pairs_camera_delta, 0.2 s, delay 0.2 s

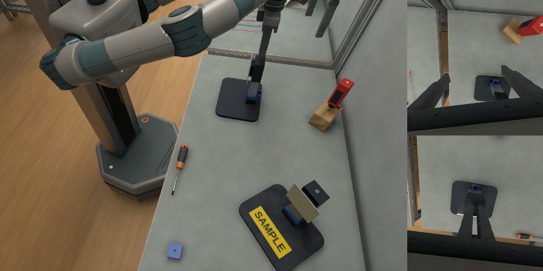R 215 -307 916, -1 57 82, -19 80 -56, 10. L 411 -420 931, -1 57 82, 3 82 -57, 128. Base. Camera 850, 1 -56 -83

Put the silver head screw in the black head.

R: position x=+2 y=+2 z=+10 rotation rx=+0.1 ry=+0.3 rz=-0.2 grip=-10 | L: position x=+0 y=+0 z=+0 | base forward=+0 left=+0 turn_left=+0.0
